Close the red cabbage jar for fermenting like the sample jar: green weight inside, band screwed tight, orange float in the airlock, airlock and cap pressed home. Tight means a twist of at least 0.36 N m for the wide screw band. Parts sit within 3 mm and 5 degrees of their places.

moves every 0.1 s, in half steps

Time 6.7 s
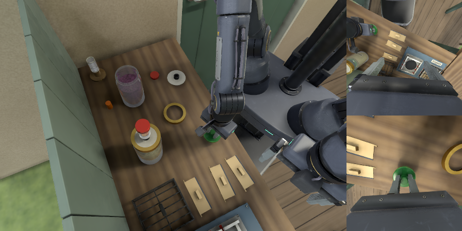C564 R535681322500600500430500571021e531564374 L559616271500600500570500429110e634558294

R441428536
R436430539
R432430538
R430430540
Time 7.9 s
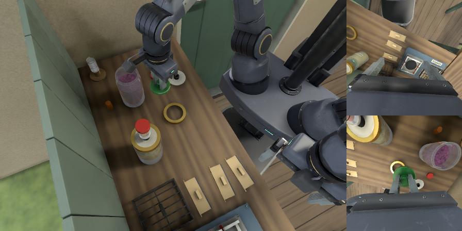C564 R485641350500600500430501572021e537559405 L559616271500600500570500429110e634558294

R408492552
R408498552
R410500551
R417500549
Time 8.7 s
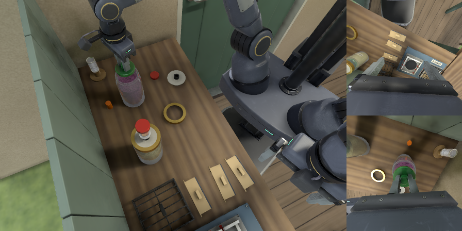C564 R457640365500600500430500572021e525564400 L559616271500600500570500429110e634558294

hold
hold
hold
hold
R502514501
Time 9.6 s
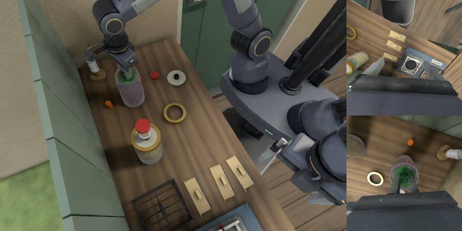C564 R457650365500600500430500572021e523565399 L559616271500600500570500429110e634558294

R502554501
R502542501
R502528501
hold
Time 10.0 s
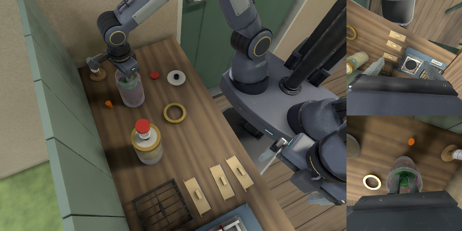C564 R457659365500600500430500572021e520567397 L559616271500600500570500429110e634558294

R502504501
hold
hold
R502504501500500500510
R502504501500500500509
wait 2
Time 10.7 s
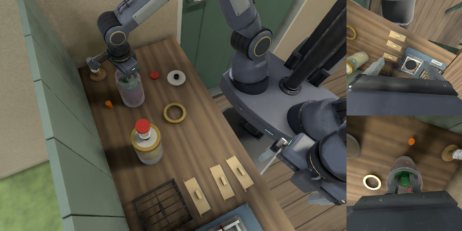C564 R457660365500600500430500572031e520567397 L559616271500600500570500429110e634558294

hold
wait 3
R502488501
R501468502500500500514
R505440503
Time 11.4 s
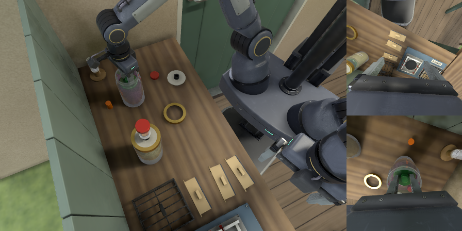C564 R457656365500600500430500572030e521567398 L559616271500600500570500429110e634558294

R516422508
R545434526500504500500
R576462542500508500500
R592486551500510500500
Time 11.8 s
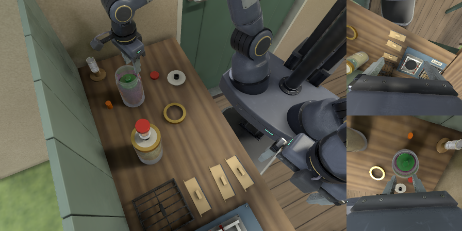C564 R466644370500600500432500573044e532561405 L559616271500600500570500429110e634558294

R594502553500512500500
R584530549501512498500
R574556542501510498500
R563578535500510500500
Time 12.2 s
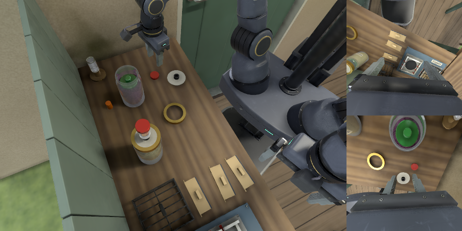C564 R484649380500600500438500579044e546558414 L559616271500600500570500429110e634558294

R554588531500510500500
R548590529500508500500
R548592529501508498500
R547588527500510500500
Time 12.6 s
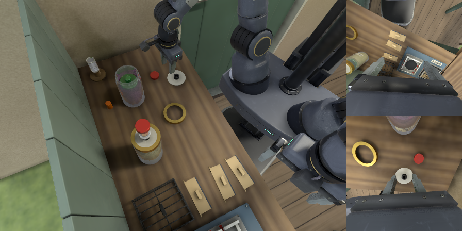C564 R494666386500600500443500582044e546558414 L559616271500600500570500429110e634558294

R545582524500510500500
R534562519500506500500
R522540512500504500500
R511520507
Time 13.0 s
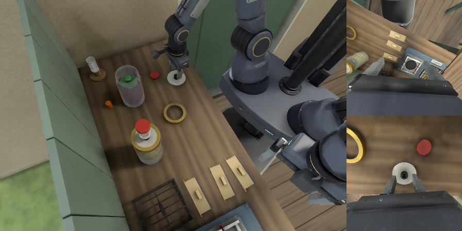C564 R502681390500600500448500585044e541559412 L559616271500600500570500429110e634558294

hold
hold
hold
R501512498
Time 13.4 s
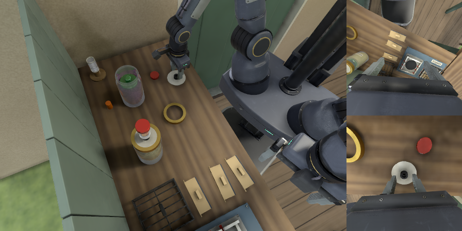C564 R502682391500600500449500586044e541559412 L559616272500600500570500429110e634558294

R501524498
R500530500
R501528502
R502518501
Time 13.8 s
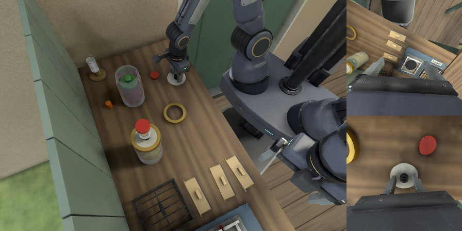C564 R503688391500600500449500586044e535560409 L559616271500600500570500429110e634558294

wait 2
R500500500500500500460
R500500500500500500460
R500502500500500500460
R502502501
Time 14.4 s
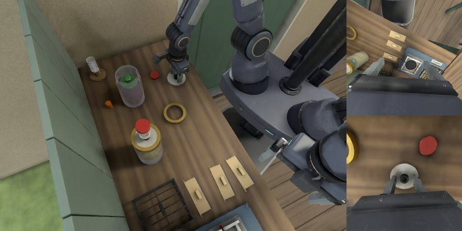C564 R502688391500600500449500586037e534561409 L559616272500600500570500429110e634558294

R502502501500500500463
hold
hold
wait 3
R500484500
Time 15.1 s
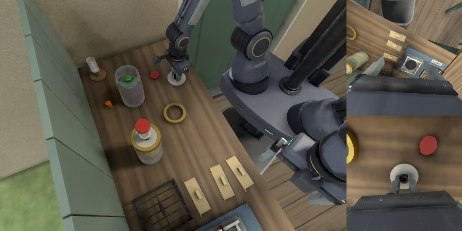C564 R502688391500600500449500586023e534561409 L559616271500600500570500429110e634558294

R496462499
R484436492
R470416482
R459402475
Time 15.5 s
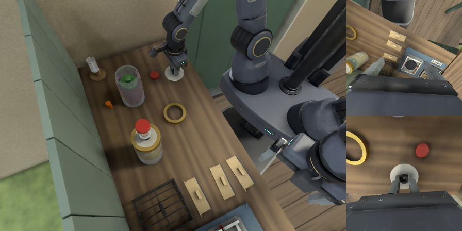C564 R500678389500600500449500586023e544558413 L559616272500600500570500429110e634558294

R457400474
R455400474
R453404473
R446410469
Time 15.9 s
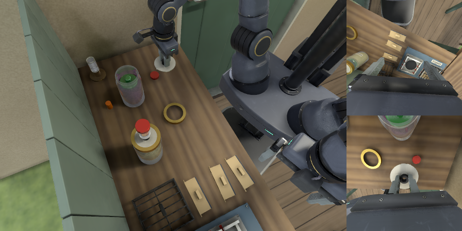C564 R489653383500600500449500586023e549558416 L559616272500600500570500429110e634558294

R437418463
R424436458
R414456451
R406482447
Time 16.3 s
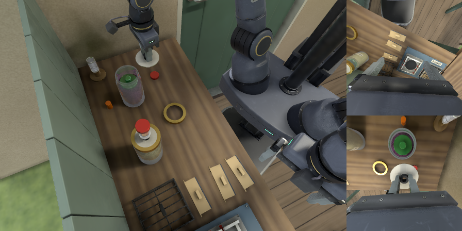C564 R476639375500600500449500586023e539559410 L559616272500600500570500429110e634558294

R412502450
R430510461
R457512476
R480508489
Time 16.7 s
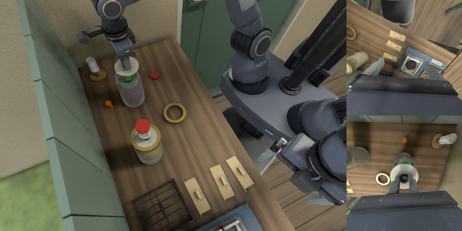C564 R458639365501600500449500586023e526564400 L559616271500600500570500429110e634558294

R495504497
hold
hold
hold
R502512501
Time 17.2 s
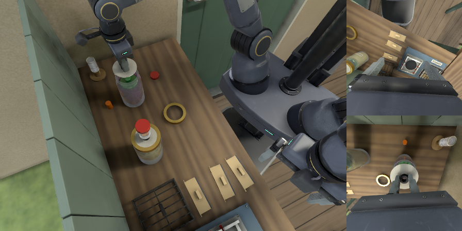C564 R457640365500600500449500586023e525564399 L559616271500600500570500429110e634558294

R502524501
R501534502
R501534502
R502530501
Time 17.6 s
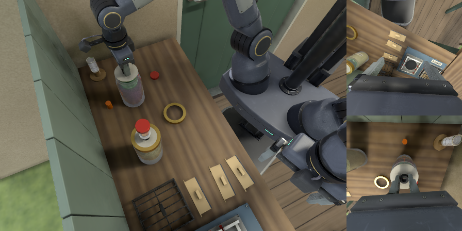C564 R458647365500600500449500586023e524565399 L559616271500600500570500429110e634558294

R502522501
R502512501
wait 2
R502504501500500500511
hold
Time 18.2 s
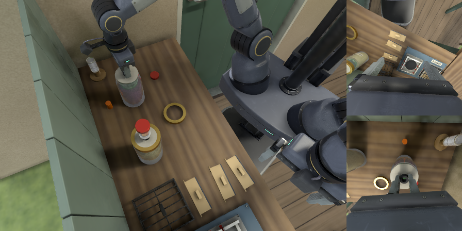C564 R457648365500600500449500586023e524565398 L559616271500600500570500429110e634558294

hold
hold
hold
hold
R502484501500496500500
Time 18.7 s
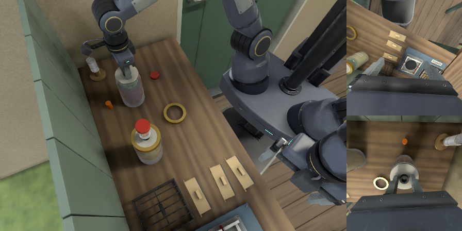C564 R458649365500600500449500586034e523565398 L559616271500600500570500429110e634558294

R504466499500494500540
R520444493500486500540
R541434484500478500540
R569450473499472502540
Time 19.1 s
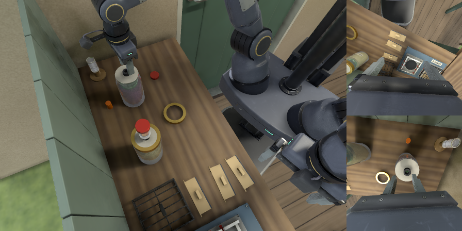C564 R462638363500600500440500580049e528563401 L559616271500600500570500429110e634558294

R590482464500468500540
R600506458500466500540
R600522458500464500534
R588546463500462500500
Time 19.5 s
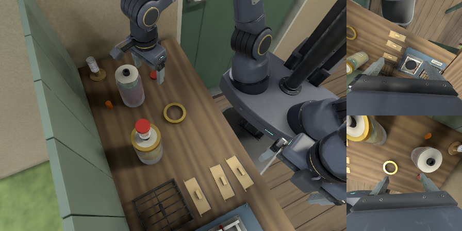C564 R482637354499600500422499563093e537559406 L559616271500600500570500429110e634558294

R574568470501462498500
R556588477501462498500
R539600485500464500500
R528604489500466500500
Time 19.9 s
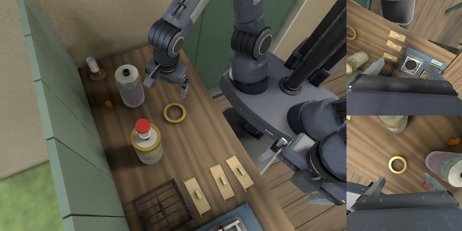C564 R494655349499600500408499539108e536559404 L559616271500600500570500429110e634558294

R525606490498468499500
R523604491498470499500e451522467
R523598491500472500500
R519576492500478500500
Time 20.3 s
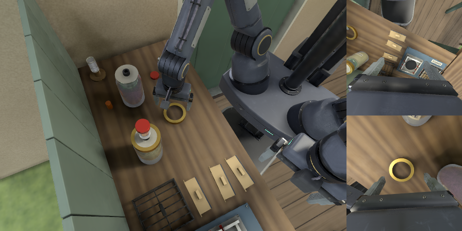C564 R498674347500600500402500519108e526564396 L559616271500600500570500429110e634558294

R514548495500484500500
R506522500
R502508501
hold
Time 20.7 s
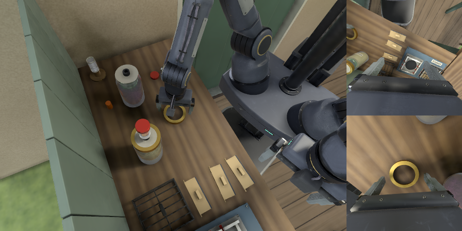C564 R500683346500600500400500510108e522566393 L559616271500600500570500429110e634558294

hold
R502514501
R502528501
R500534500
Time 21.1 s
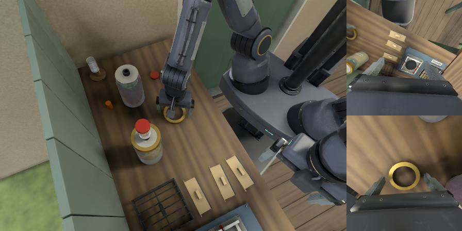C564 R501687346500600500400500510108e521567391 L559616271500600500570500429110e634558294

R499530502
R501520502
R502508501
hold
R502500501500500500460
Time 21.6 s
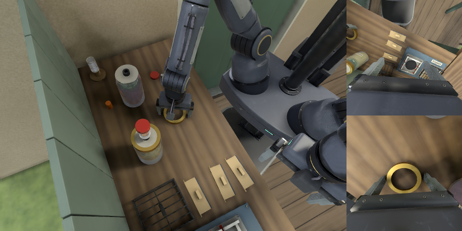C564 R500690346500600500400500510108e518569388 L559616271500600500570500429110e634558294

R502500501500500500460
R502502501499500502460
hold
R500502500500500500460
R499500502500500500460
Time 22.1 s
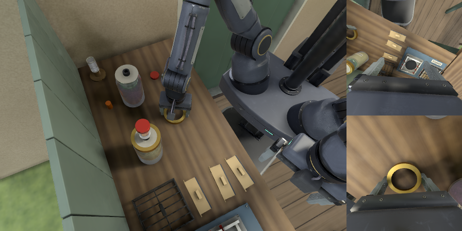C564 R501690346499600500400499510088e519568388 L559616271500600500570500429110e634558294

R501500502500500500490
R502502501500500500490
R502502501500500500490
hold
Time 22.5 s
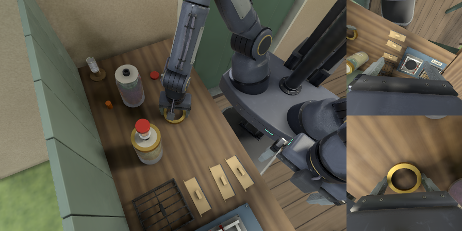C564 R501690346500600500400500510087e519568388 L559616271500600500570500429110e634558294

hold
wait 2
R500486500 L494502517503494503500
R498468501500496500500 L480500536506488508500
R488444505498478499500 L463500565513478514500
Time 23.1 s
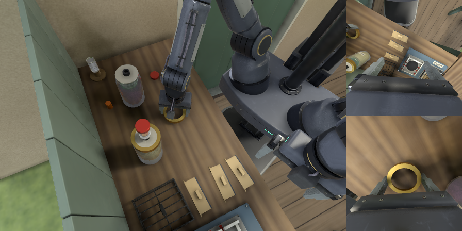C564 R500687346500600500400500509087e520567391 L557616275498600502573503432110e634557294

R479424511500458500500 L448500588520468520500
R467410516500440500500 L442500603524464521500
R462406519500430500500 L440500604526464519500
R460406519500426500500 L437500606528464518500
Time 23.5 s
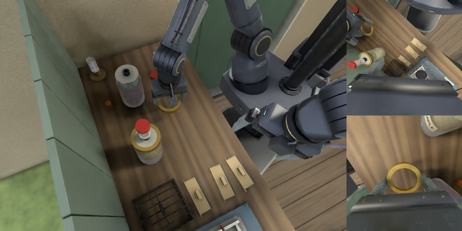C564 R495671349500600500403500476087e528563402 L547616292484598514584521450110e633557296

R460408519500426500500 L435500605531464516500
R460408519500426500500 L434504603533464517500
R460408519502426501500 L431512600535464515500
R458410520502424501500 L429526591538464514500
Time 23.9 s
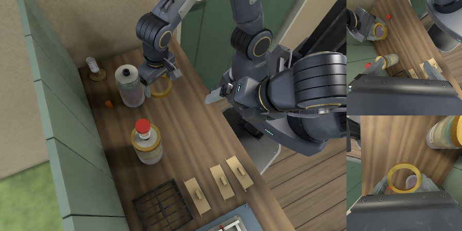C564 R486651353500600500429500429087e534561407 L533616314467590528590539481110e629557298

R451418520500424500500 L425536582540464513500
R435444528500422500500 L422548571541466511500
R421478535500422500500 L422558560541468511500
R414512537500426500500 L421568550541472509500
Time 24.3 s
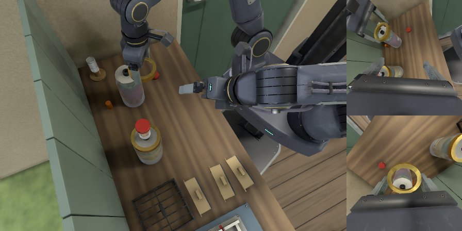C564 R471636359500600500486500401087e531562408 L514626332450575544586546521110e618559297

R423530536499434502500 L423572540541474509500
R442530526499450502500 L424574538542476507500
R464520518499466502500 L424576538544476505500
R484512506 L424576538544478505500
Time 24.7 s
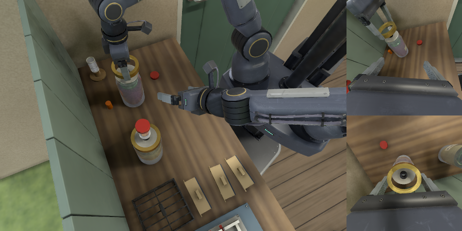C564 R458641365500600499524499403087e523567406 L497642341438557554578538549110e599571287

R498504501501496502500 L426574537544480505500
L427572535547482504500
R502500501500500500500 L425570534547484502500
R502502501 L425570534547486502500
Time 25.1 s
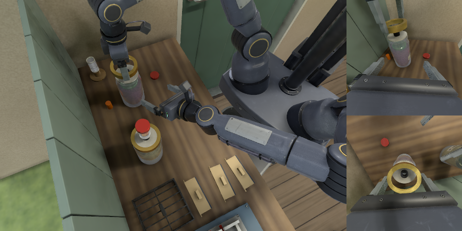C564 R457641365499600500525500403087e522567406 L481657349430537561570519569110e580605270

L432564530545488503500
L447552519534492503500
L466536512522494502500
L484518506512498501500
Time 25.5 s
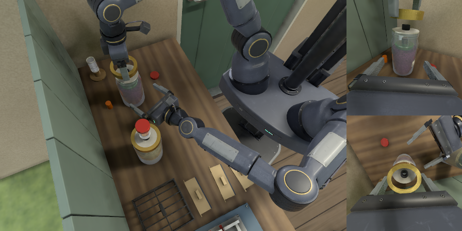C564 R457641365500600500525500403087e522567406 L470667354426522564566502575110e572638269

hold
hold
L502502501
hold
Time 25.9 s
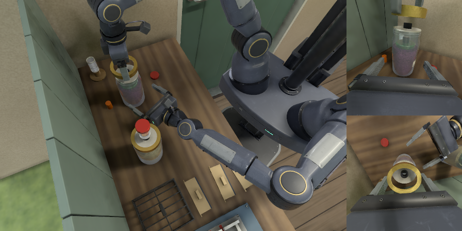C564 R457641365500600500525500403087e522567406 L469668355426519565566499575110e572640269

hold
L504500501
R504500499
hold
hold
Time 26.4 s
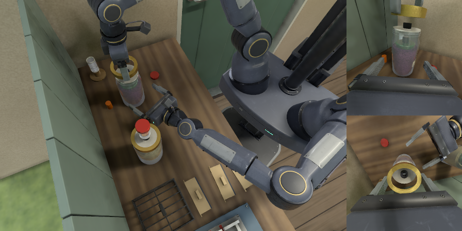C564 R457641365500600500525500403087e522567406 L469668355426519564566500575110e572640269

hold
L496504507
L486506515
L470512529
L458518541
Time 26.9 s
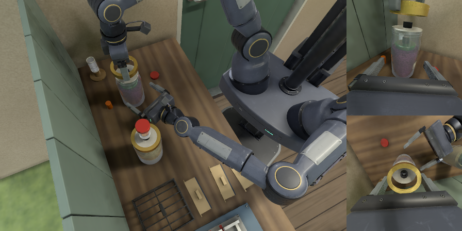C564 R458641365500600500525500403087e522567406 L465670358426519564566500575110e569641273

L453520546
L452518543499498502500
L464512534
L480508520
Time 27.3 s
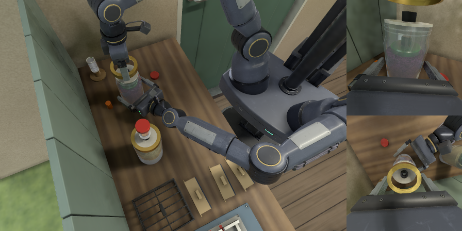C564 R457641365500600500525500403087e522567406 L456673367426519564565500576110e562642286

L492502508
hold
hold
L502500499500500500460
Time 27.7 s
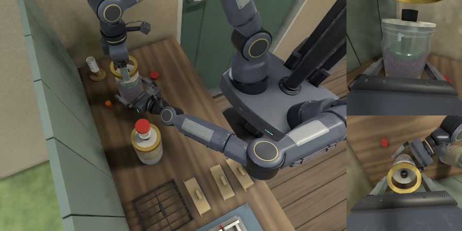C564 R457641365500600500525500403087e522567406 L454674368426519564565500576110e561642288

L502502499500500500460
L502500499500500500460
hold
hold
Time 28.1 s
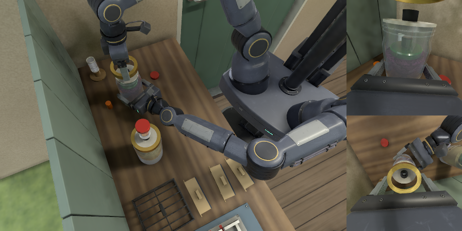C564 R457641365500600500525500403087e522567406 L454674368426519564565500576091e561642288

L504500501500500500460
L504500501500500500490
L504500501500500500490
L504500501500500500490
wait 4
R504512501
R504524501
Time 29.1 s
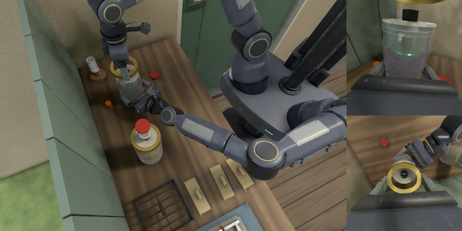C564 R457642365500600500525500403087e522567406 L454674368425519564565500576091e561642288

R504534501
R502538501
R502532501
R502522499
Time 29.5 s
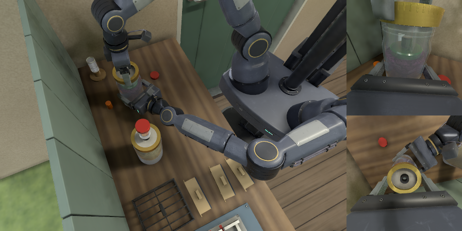C564 R457649365500600500525500403088e520568406 L454674368425519564565500576091e561642288

R504514499
hold
hold
hold
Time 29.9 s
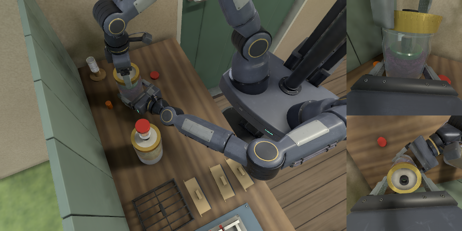C564 R458650365499600500525500403087e520568406 L454674368426519564565500576091e561642288

R502504501500518500500
R502504501500542500500
R502504501500570500500
R502504501498592499500
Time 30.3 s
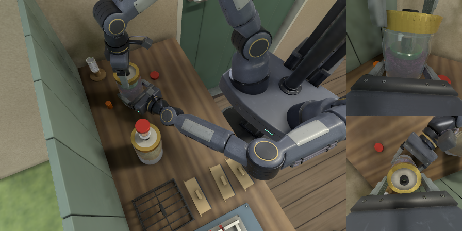C564 R458651365499600500497500400087e521568405 L454674368426519564565500576091e561642288

R502504501498608499500
R502504501498616499500
R502504501498616499500
R502504501498618499500 L502500501
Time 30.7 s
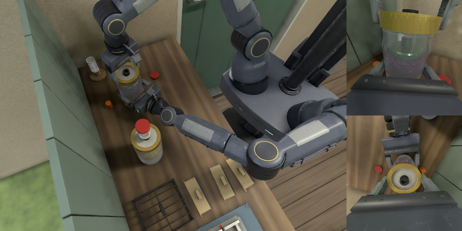C564 R458651365500600501425500434087e521567403 L454674368426519564565500576091e561642288

R502504501498616499500
R502504501498618499500
R502504501498618501500
R502504501498618501500
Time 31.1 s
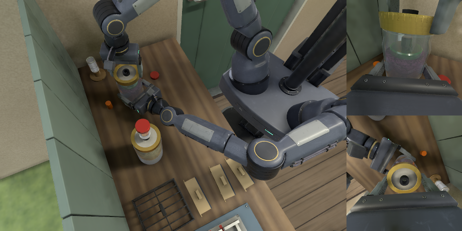C564 R458651365500600501401500514087e522566400 L454674368426519564565500576091e561642288

R500504500498618501500
R500504500499620502500
R500502500499618502500
R500502500499618502500
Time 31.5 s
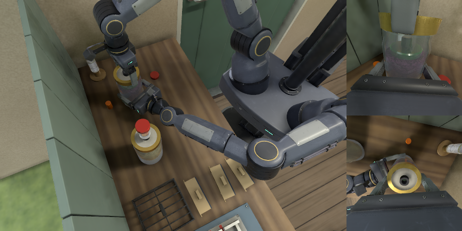C564 R458651365500600500445500584087e523565397 L454674368426519564565500576091e561642288

R500502500499618502500
R500502500499618502500
R500502500499618502500
R502502501499618502500
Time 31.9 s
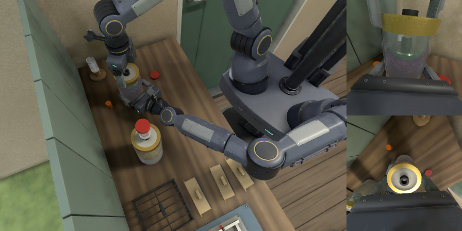C564 R458651365500600500528500596087e524564394 L454674368426519564565500576091e561642288

R502502501500618500500
R502502501500616500500
R502502501500614500500
R502502501500618500500
